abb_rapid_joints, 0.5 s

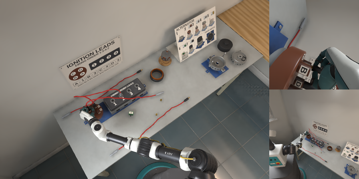R joints 42 6 35 -77 -31 12, 697 -407 138, 22 -91 -34, 97 24 0, 2, tips 13 34 105, 18 58 109, 7 45 62, -10 43 56, -22 42 50. Torso joints 450. Base. Camera 272 -46 1374, 11 -41 -90, -97 -25 -1
MoveAbsJ [42.0,6.3,34.7,-76.6,-31.4,12.1], vmax, fine, tool0;
g_MoveTo 2.4;
Set_thumb [13.0,34.3,105.1];
Set_index [18.1,58.4,108.7];
Set_middle [6.7,45.0,62.3];
Set_ring [-9.9,42.9,56.1];
Set_little [-21.8,41.6,50.5];
Set_torso [450.0];
Set_base [0.0,0.0,0.0];

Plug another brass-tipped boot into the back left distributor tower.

MoveAbsJ [44.5,7.4,24.0,-88.9,-29.2,26.9], vmax, fine, tool0;
g_MoveTo 0.0;
Set_thumb [20.3,53.7,94.9];
Set_index [23.3,38.1,95.0];
Set_ring [-10.0,42.7,56.0];
Set_little [-21.1,40.9,51.1];
Set_base [0.0,0.1,0.0];
